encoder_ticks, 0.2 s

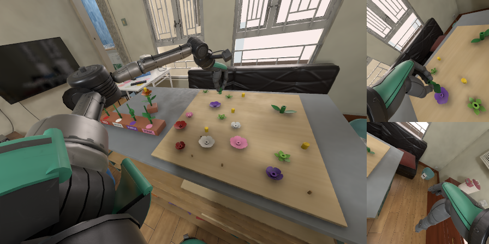R joints 122 73 -66 108 87 -98 34, 482 -323 1134, 0 0 -100, 100 0 0, 96, tips 15 -12 123, 21 106 124, 4 106 125, -13 107 122, -28 104 102. L joints 124 65 -105 90 82 -56 24, 644 348 958, 7 1 -100, -100 7 -6, 7, tips 15 -35 124, 24 -58 125, 7 -56 126, -10 -40 61, -21 -40 55. Torso joints 164. Base. Head 45 30. Camera 165 64 1216, 49 61 -62, 69 -71 -16
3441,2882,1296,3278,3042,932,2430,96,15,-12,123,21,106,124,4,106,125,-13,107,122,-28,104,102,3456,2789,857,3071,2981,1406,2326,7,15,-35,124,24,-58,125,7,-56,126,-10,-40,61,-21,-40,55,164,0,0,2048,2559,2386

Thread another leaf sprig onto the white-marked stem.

3441,2882,1296,3278,3042,932,2430,96,15,-12,123,21,106,124,4,106,125,-13,107,122,-28,104,102,3482,2895,877,3143,2982,1358,2291,0,16,-40,123,23,-56,125,6,-53,125,-10,-40,61,-21,-40,56,164,0,0,2048,2559,2386
